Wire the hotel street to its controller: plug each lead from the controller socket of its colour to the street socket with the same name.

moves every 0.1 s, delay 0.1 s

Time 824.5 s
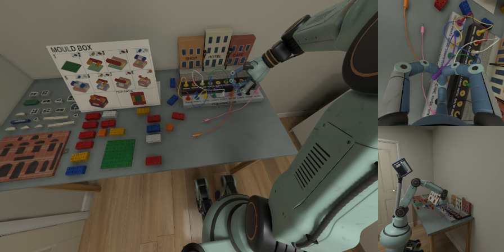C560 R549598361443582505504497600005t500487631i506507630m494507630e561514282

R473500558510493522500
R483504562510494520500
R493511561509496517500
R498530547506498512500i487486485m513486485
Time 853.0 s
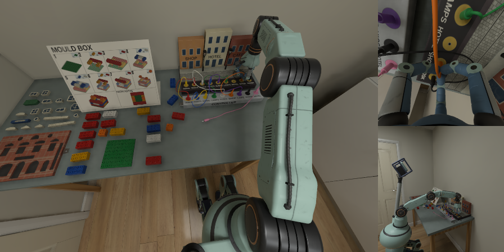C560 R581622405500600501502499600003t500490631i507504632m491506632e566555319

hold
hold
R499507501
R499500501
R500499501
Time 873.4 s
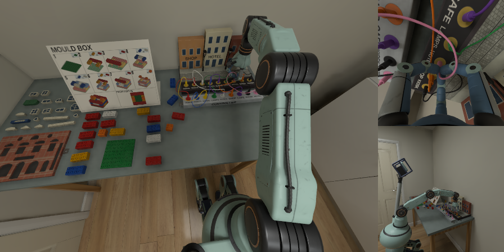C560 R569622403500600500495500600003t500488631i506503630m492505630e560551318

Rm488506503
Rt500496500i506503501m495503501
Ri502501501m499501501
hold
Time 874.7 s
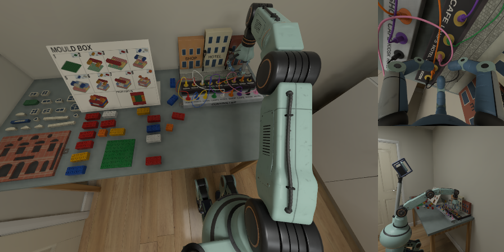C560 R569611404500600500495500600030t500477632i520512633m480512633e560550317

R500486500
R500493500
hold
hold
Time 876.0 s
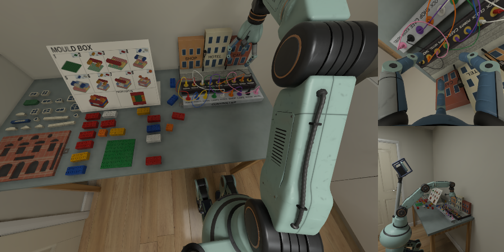C560 R561586394499600510444491582080t500453647i542524647m458524646e556529302

R479478474505473497500
R478476472505473497500t500499500
R480479475504479497500
R484483480503485498500
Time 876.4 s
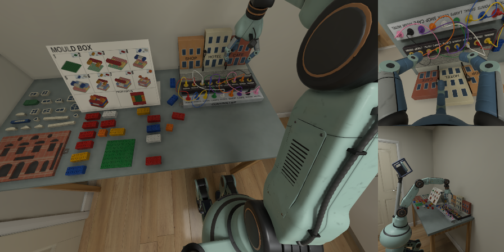C560 R552576383498598517415489551081t500451646i542524647m458524647e552515285

R491489489501492499500
R497494496
hold
hold
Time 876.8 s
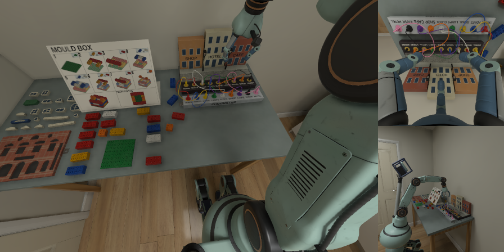C560 R548571378498598520408490538081t500451646i542524647m458524647e551511278

hold
hold
hold
hold
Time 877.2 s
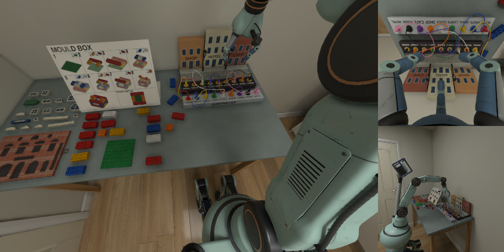C560 R548571378498598520408490538081t500451646i542524647m458524647e551511279

hold
hold
hold
hold
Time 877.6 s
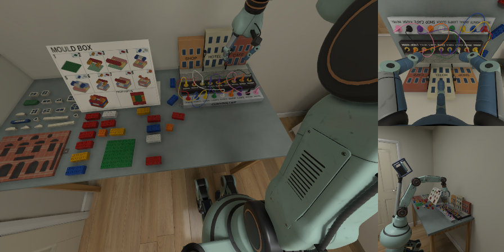C560 R548571378498598520408490539081t500451646i542524647m458524647e551511279

done
